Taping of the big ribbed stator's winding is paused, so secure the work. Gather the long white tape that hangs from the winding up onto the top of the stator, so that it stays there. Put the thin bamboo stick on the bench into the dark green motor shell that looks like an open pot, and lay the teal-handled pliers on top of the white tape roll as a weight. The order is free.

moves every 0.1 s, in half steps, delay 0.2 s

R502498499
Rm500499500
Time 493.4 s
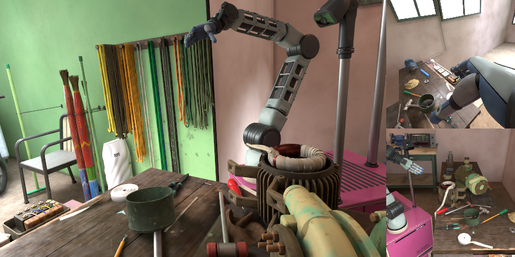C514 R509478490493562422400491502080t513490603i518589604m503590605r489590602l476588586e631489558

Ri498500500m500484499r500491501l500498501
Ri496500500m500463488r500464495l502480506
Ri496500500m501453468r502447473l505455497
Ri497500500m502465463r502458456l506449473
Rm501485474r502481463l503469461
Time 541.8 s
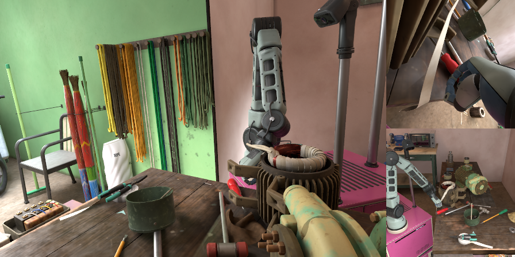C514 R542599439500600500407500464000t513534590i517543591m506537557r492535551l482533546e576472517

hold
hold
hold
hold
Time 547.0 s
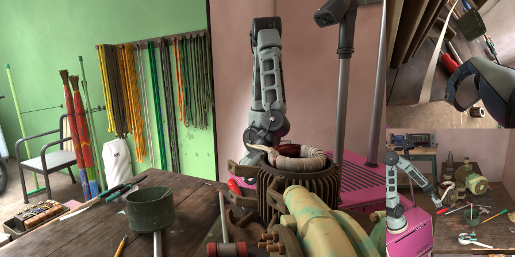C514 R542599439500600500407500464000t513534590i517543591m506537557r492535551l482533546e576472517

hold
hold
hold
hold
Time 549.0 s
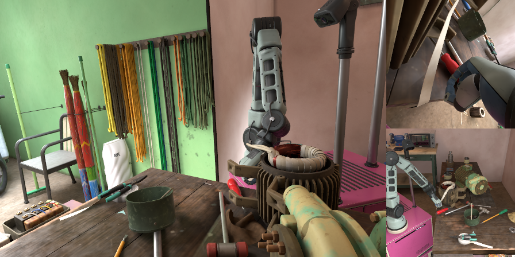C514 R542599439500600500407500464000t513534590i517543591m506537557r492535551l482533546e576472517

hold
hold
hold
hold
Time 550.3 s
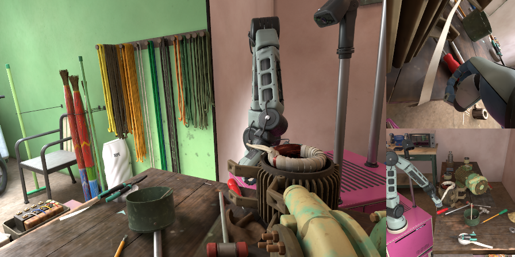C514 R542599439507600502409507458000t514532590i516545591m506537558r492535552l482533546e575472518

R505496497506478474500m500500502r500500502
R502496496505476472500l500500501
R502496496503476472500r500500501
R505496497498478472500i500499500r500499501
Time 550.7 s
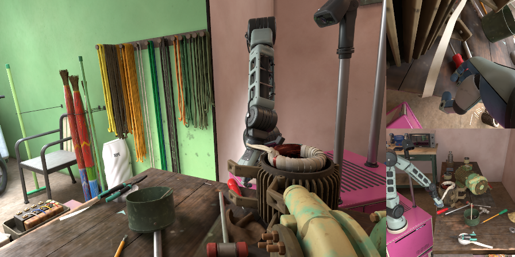C514 R544598439525596511421527445014t514520590i514559592m505537562r492535554l482533549e573472520

R505498497495478472500t500501500
R507500496491480470500
R508500497489484469500
R508500497484486470500
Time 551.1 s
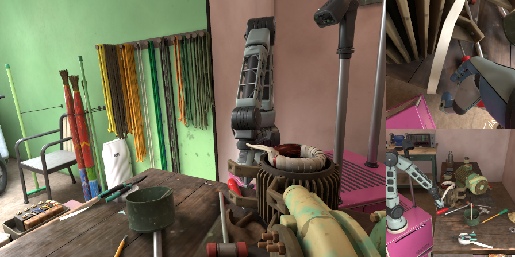C514 R545598438543589515438541433014t514520590i514558592m505536562r492534555l482533550e572472517

R508502497483488471500e495506465
R511506495480488470500
R517506493481490472500
R519508492485492478500
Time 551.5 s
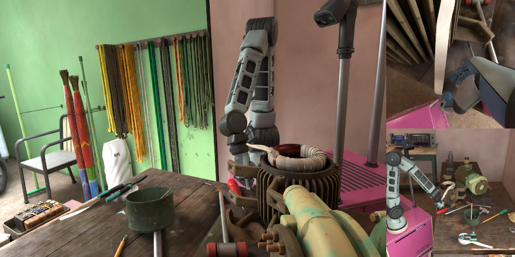C514 R547598437560579510455545422013t514521590i514558592m505536562r492534555l482533550e570473511

R522510493491496487500
R520510494496498493500
R515506497498498497500
R509502499
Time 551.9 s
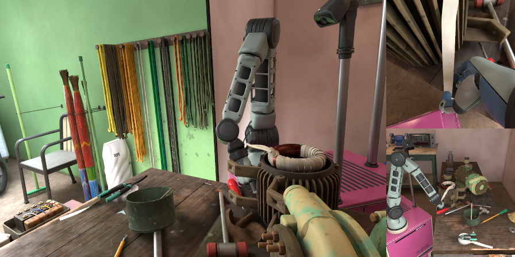C514 R551600435571571507465543416013t514521590i514558592m505536562r492534555l482533550e569475503

hold
hold
R504498509502498499500t500503500i500496500
R505498518502496496500t500504500i500495500
R506496527504494495500t500504500i500495500
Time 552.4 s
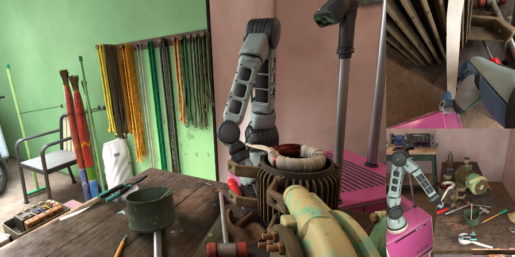C514 R553601435571570507466542416013t514521590i514558592m505536562r492534555l482533550e569476501

R505496533504494495500t500503500i500495500
R505498535504492495500i500496500
R506498534507492496500t500502500
R507498536507492496500t500502500
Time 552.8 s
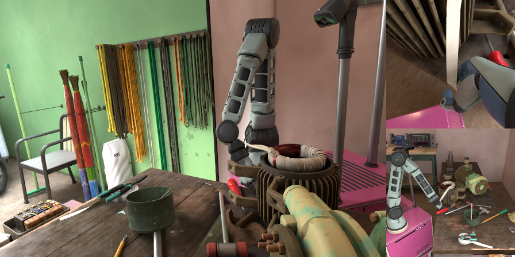C514 R554600440573567511471545416006t514525591i515552592m505536562r492534555l482533550e568475503

R507500536506492494500t500503500i500499500
R506504534506492494500t500500499i500498499
R506504534506492494500t500503498i501494498m500500498r500500499l501500499
R506504534506492494500t500500499i500499499m499500500r499500500l501500500
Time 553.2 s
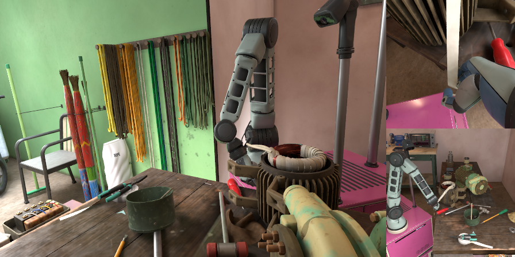C514 R555600448575564518478550416002t514528591i515550592m505536562r492534555l482533550e567475505

R506504534506492494500t501504499i501497499m500500499r500500499
R506504530505494497500t500500501i499503501m500500501r500500501
R506504523503496498500t500500501
Ri499503501
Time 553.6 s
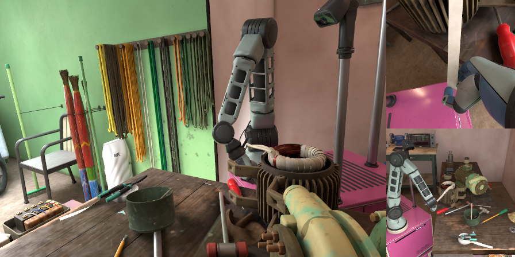C514 R556601456576559525485554417000t515529589i516547591m505536562r491534555l482533549e566475505

R502500503502498499500
hold
hold
hold
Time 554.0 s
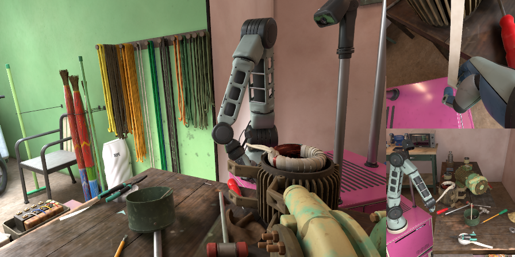C514 R557602459577558528487556418001t515530590i515549592m505536562r492534556l482533550e566475505

hold
hold
hold
hold
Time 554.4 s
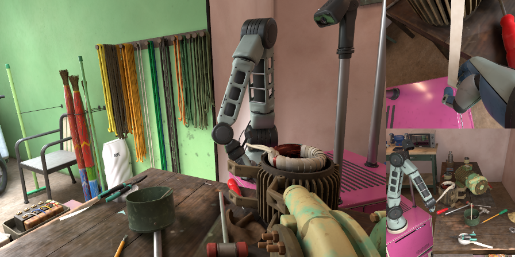C514 R557602459577558528488556418001t515530590i515549592m505536562r492534556l482533550e566475504

hold
hold
hold
hold
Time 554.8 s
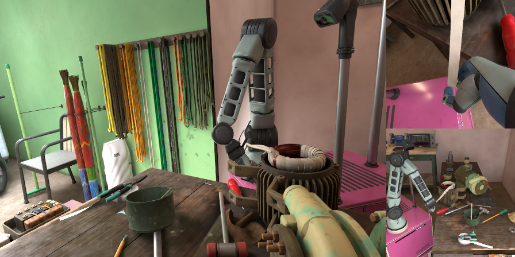C514 R557602459577558528488556418001t515530590i515549592m505536562r492534556l482533550e566475504

hold
hold
hold
hold
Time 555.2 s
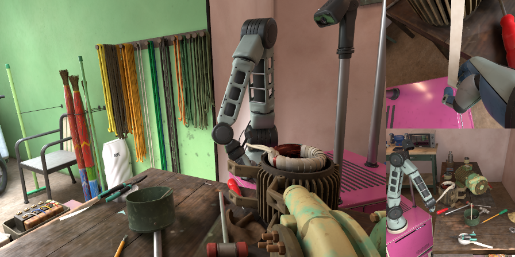C514 R557602459577558528488556418001t515530590i515549592m505536562r492534556l482533550e566475504

hold
hold
hold
hold
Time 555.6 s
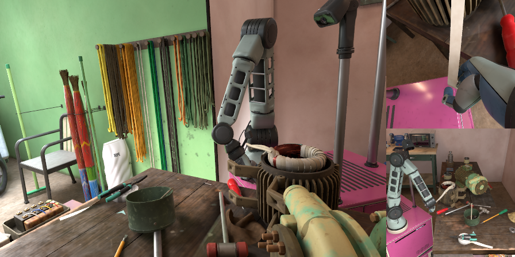C514 R557602459577558528488556418001t515530590i515549592m505536562r492534556l482533550e566475504

hold
hold
hold
hold
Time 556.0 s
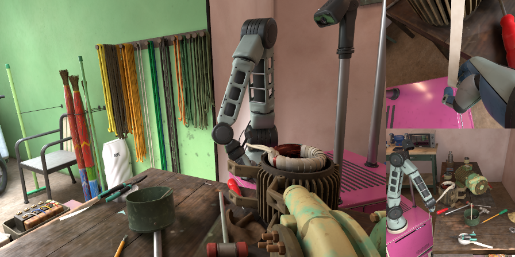C514 R557602459577558528488556418001t515530590i515549592m505536562r492534556l482533550e566475504

hold
hold
hold
hold
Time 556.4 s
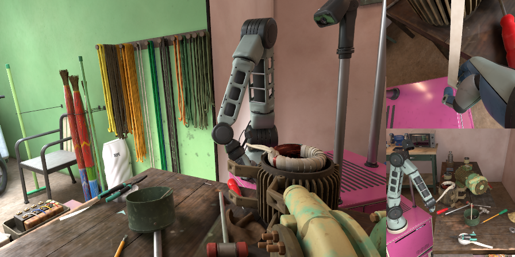C514 R557602459577558528488556418001t515530590i515549592m505536562r492534556l482533550e566475504

hold
hold
hold
hold
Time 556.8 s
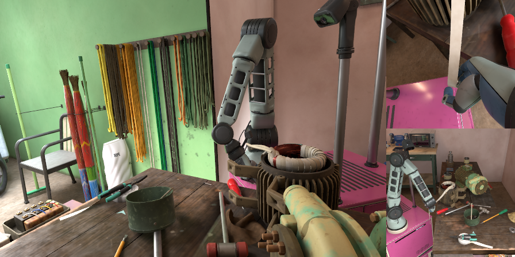C514 R557602459577558528488556418001t515530590i515549592m505536562r492534556l482533550e566475504

hold
hold
hold
hold
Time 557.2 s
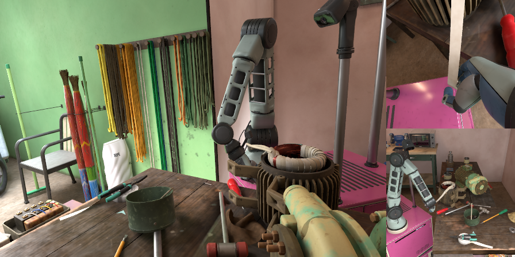C514 R557602459577558528488556418001t515530590i515549592m505536562r492534556l482533550e566475504

hold
hold
Rt500505500i501495500
hold
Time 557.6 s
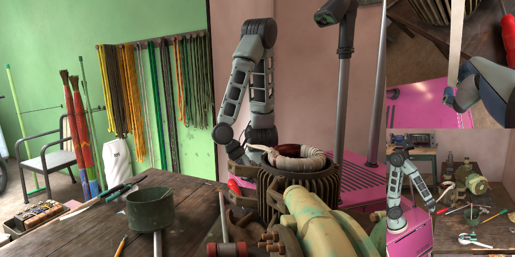C514 R557602459577558528488556418001t515530590i515549592m505536562r492534556l482533550e566475504

Ri501495500
Rt500504500i500495499
Ri500495499
Rt500504500
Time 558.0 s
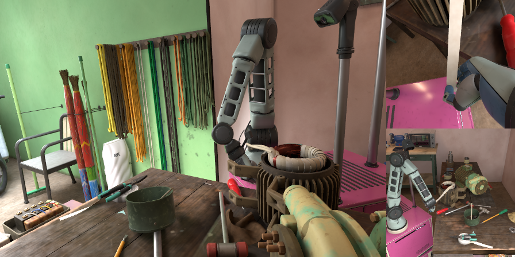C514 R557602459577558528488556418000t515533590i516545592m505536562r492534556l482533550e566475504

Rt501504497i501495497r500500499
Rt501509494i502491493m500500498r500500498l500500498
Rt502513491i503487490m500500497r500500497
Ri503487491
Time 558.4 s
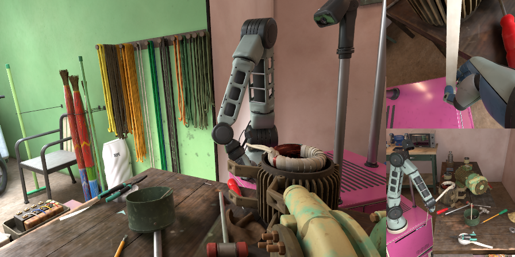C514 R557602459577558528488556418000t514534592i516545593m505536562r492534556l482533550e566475504

Rm500500497r500500498l501500498
Rr500500498
Rm500500497r500500498l500500498
Rr500500498l500500498
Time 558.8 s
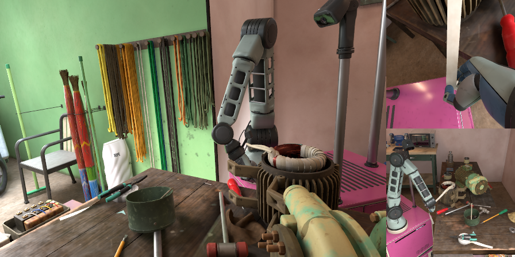C514 R557602459577558528488556418000t515534591i516544592m505536559r492534553l482533547e566475504

Rm500500497r500500498
Rr500500498l500501498
Rm500500498r500501498
Rm500501498
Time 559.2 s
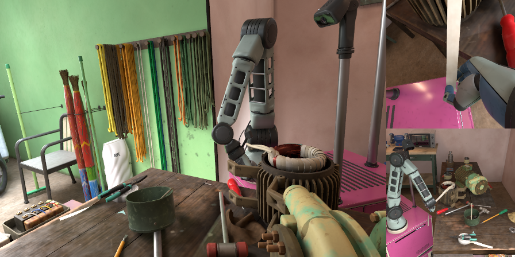C514 R557602459577558528488556418000t515534591i516544592m506536556r492534550l482533545e566475504

Rr500501499l500501499
Rm500501499
Rr500501499
hold
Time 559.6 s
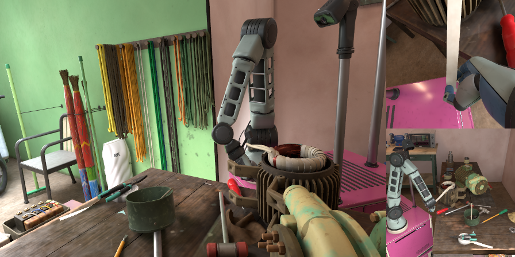C514 R557602459577558528488556418000t515534591i516544592m506537553r492534548l482535543e566475504

hold
Rr499501499
hold
hold
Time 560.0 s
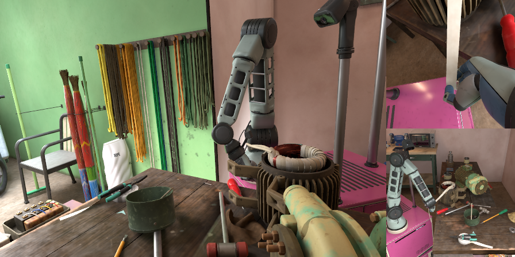C514 R557602459577558528488556418000t515534591i516544592m506538553r492535547l482535543e566475504

hold
hold
hold
hold
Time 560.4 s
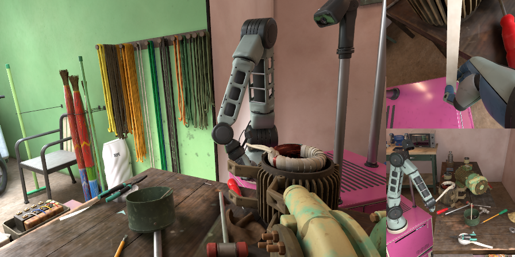C514 R557602459577558528488556418000t515534591i516544592m506538553r491536547l482535543e566475504

hold
hold
hold
hold
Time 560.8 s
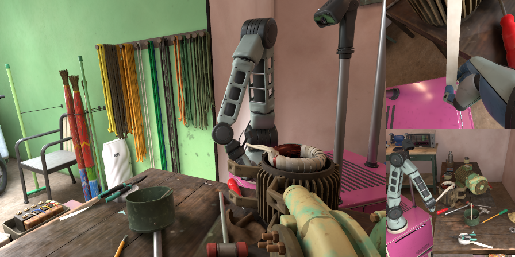C514 R557602459577558528488556418000t515534591i516544592m506538553r491536547l482535543e566475504

hold
hold
hold
hold
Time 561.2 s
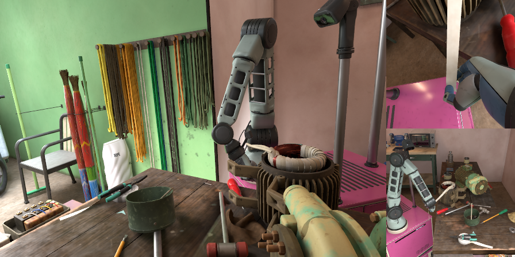C514 R557602459577558528488556418000t515534591i516544592m506538553r491536547l482535543e566475504

hold
hold
hold
hold
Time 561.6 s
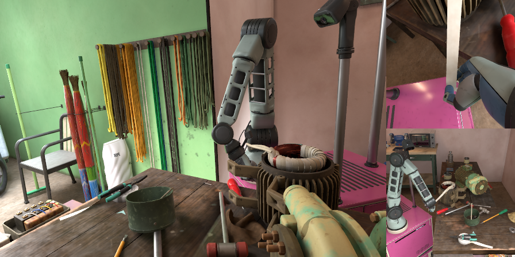C514 R557602459577558528488556418000t515534591i516544592m506538553r491536547l482535543e566475504

hold
hold
hold
hold
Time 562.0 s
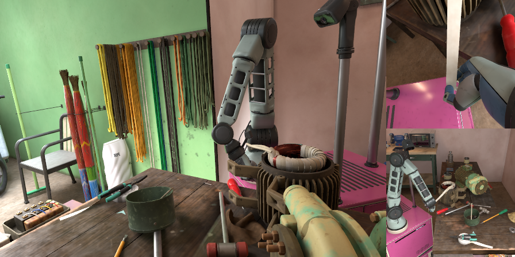C514 R557602459577558528488556418000t515534591i516544592m506538553r491536547l482535543e566475504

hold
hold
hold
hold
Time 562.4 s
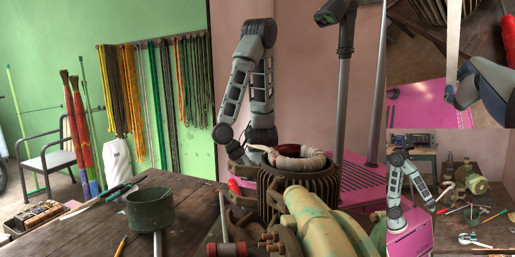C514 R557602459577558528488556418000t515534591i516544592m506538553r491536547l482535543e566475504

hold
hold
hold
hold
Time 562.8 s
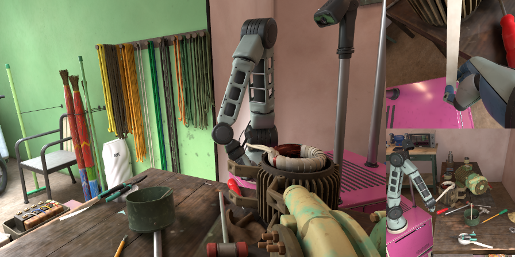C514 R557602459577558528488556418000t515534591i516544592m506538553r491536547l482535543e566475504

hold
hold
hold
hold
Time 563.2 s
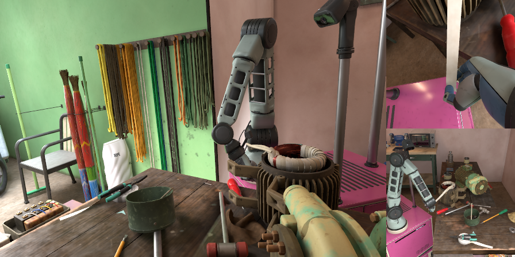C514 R557602459577558528488556418000t515534591i516544592m506538553r491536547l482535543e566475504

hold
hold
hold
hold
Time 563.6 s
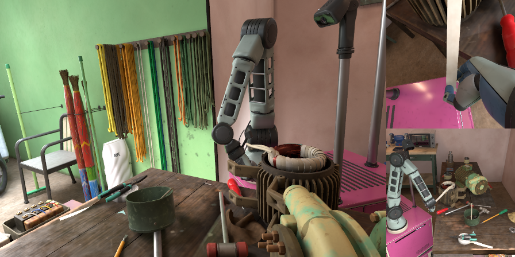C514 R557602459577558528488556418000t515534591i516544592m506538553r491536547l482535543e566475504

hold
hold
hold
hold
